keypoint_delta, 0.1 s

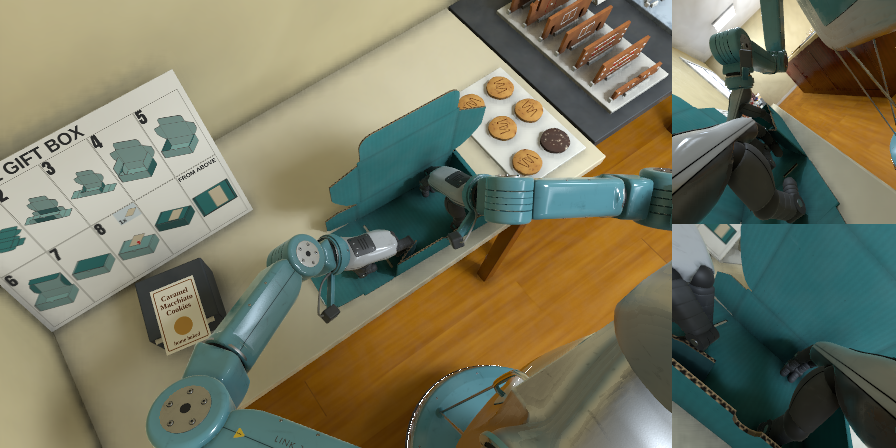R 139 884 427, -1 100 1, -50 -1 86, 69, tips 14 3 124, 21 87 126, 4 88 125. L 34 889 325, 23 97 12, -86 26 -44, 21, tips 16 -22 106, 17 -73 108, 6 -43 74. Base. Camera 900, -6 91 41, 100 6 0

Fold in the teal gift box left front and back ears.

R500517499502499502506501494t501503501i500500500m501501501 L469501498495501500500499508t500500500i500500499m500500500 B500500500
